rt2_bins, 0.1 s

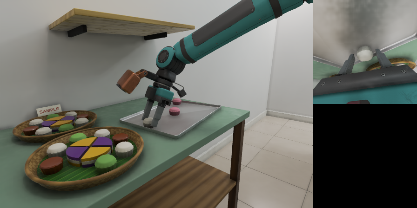R 637 308 25, 6 43 -90, -99 13 0, 63. Camera 144 638 241, 78 -57 -25, -60 -80 -4

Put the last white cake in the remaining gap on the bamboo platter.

0 128 128 128 128 128 128 159
